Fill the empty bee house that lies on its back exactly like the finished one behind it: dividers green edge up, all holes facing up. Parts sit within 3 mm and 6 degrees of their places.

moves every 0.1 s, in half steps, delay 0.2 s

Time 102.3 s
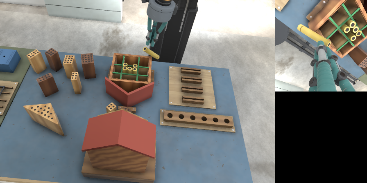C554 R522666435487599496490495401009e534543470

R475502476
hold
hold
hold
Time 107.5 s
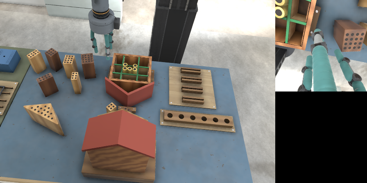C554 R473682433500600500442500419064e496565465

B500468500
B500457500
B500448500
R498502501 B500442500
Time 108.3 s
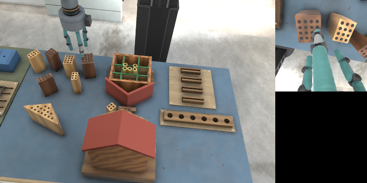C554 R440682436500600500442500418064e464565467

B499458500
B499468500
B501480500
hold
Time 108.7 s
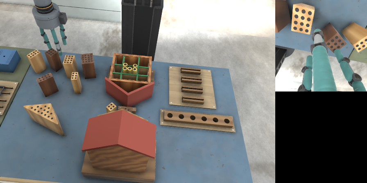C554 R417683438500600500442501418064e441565469

hold
hold
hold
hold
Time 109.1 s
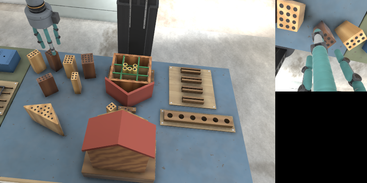C554 R412682438500600500442501418064e436565469

hold
hold
hold
R501508502
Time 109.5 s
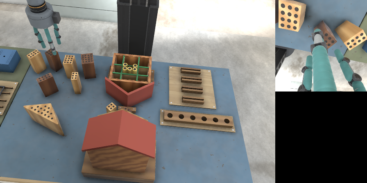C554 R412682438500600500442500418064e436565469

R500516504
R500524506
R502528504499502503500
R501526502
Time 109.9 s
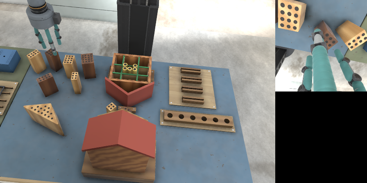C554 R412684438500600500442500418064e436566469

R500518500500500500475
R500512500
hold
hold
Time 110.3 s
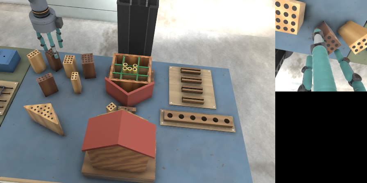C554 R413689439499600500442500419064e435569467

R500500500
hold
hold
hold
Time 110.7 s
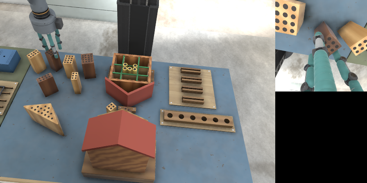C554 R413690439499600500442500419050e435570467

hold
hold
hold
R500486500
